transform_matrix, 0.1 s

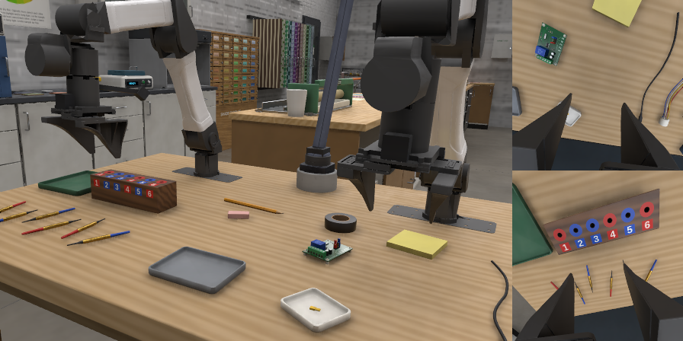R 398 -293 121, 4 0 -100, 1 100 1, 75. L 398 293 113, -2 -3 -100, -4 100 -3, 75. Camera 961 411 293, -83 -51 -24, -53 85 2
right matrix: -0.999 0.012 0.044 0.398 0.012 1.000 0.005 -0.293 -0.044 0.005 -0.999 0.121; gripper: 0.075
left matrix: -0.999 -0.041 -0.025 0.398 -0.040 0.999 -0.027 0.293 0.026 -0.026 -0.999 0.113; gripper: 0.075

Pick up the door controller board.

left matrix: -0.999 -0.037 -0.029 0.397 -0.037 0.999 -0.026 0.291 0.030 -0.025 -0.999 0.111
